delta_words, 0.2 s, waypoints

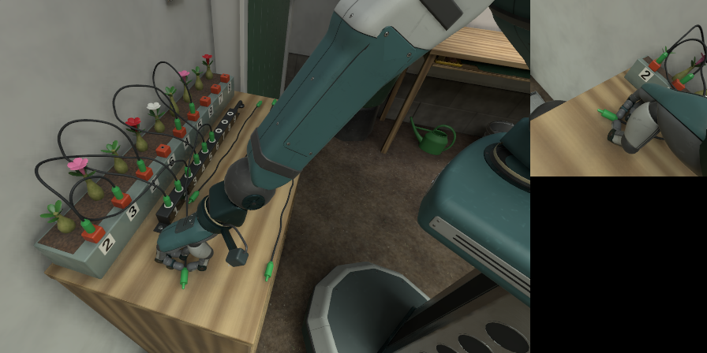R -120 489 217, -1 99 -16, -100 0 6, 0, tips 18 36 107, 19 56 108, 6 43 74. Base. Camera 1335, 4 72 69, 100 -6 0

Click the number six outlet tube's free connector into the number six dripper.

R tipaway 0t500501500i501496500m500500500 B500500500
